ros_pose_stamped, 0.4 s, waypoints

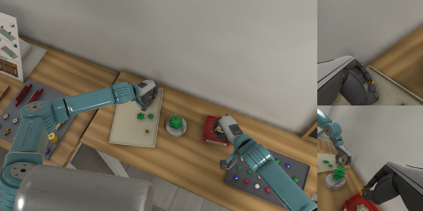R 490 -93 1021, 11 41 -91, 75 56 34, 0, tips 16 37 124, 16 54 125, 6 45 62. L 556 196 900, 2 -21 -98, -100 2 -2, 3, tips 17 -33 106, 18 -59 108, 6 -44 74. Base. Camera 68 -161 2038, 37 25 -89, 45 -89 -7
right_pose: {position: {x: 0.4898, y: -0.0928, z: 1.0212}, orientation: {x: -0.416, y: -0.883, z: -0.213, w: 0.038}}
right_gripper: {position: 0.0000}
right_thumb: {thumb_x: 0.0155, thumb_y: 0.0373, thumb_z: 0.1239}
right_index: {index_x: 0.0163, index_y: 0.0545, index_z: 0.1250}
right_middle: {middle_x: 0.0062, middle_y: 0.0447, middle_z: 0.0625}
left_pose: {position: {x: 0.5562, y: 0.1957, z: 0.8999}, orientation: {x: 0.697, y: -0.710, z: 0.080, w: 0.067}}
left_gripper: {position: 0.0031}
left_thumb: {thumb_x: 0.0173, thumb_y: -0.0333, thumb_z: 0.1062}
left_index: {index_x: 0.0182, index_y: -0.0593, index_z: 0.1079}
left_middle: {middle_x: 0.0061, middle_y: -0.0435, middle_z: 0.0739}
base: {forward: 0.0000, left: 0.0000, turn_left: 0.000}

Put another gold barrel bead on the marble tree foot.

right_pose: {position: {x: 0.4899, y: -0.0930, z: 1.0217}, orientation: {x: -0.416, y: -0.883, z: -0.213, w: 0.038}}
right_gripper: {position: 0.0006}
right_thumb: {thumb_x: 0.0171, thumb_y: 0.0457, thumb_z: 0.1211}
right_index: {index_x: 0.0177, index_y: 0.0463, index_z: 0.1217}
right_middle: {middle_x: 0.0062, middle_y: 0.0448, middle_z: 0.0625}
left_pose: {position: {x: 0.5559, y: 0.1957, z: 0.9061}, orientation: {x: 0.697, y: -0.710, z: 0.080, w: 0.066}}
left_gripper: {position: 0.0000}
left_thumb: {thumb_x: 0.0179, thumb_y: -0.0389, thumb_z: 0.1034}
left_index: {index_x: 0.0196, index_y: -0.0532, index_z: 0.1053}
left_middle: {middle_x: 0.0061, middle_y: -0.0436, middle_z: 0.0685}
base: {forward: 0.0002, left: -0.0005, turn_left: 0.000}
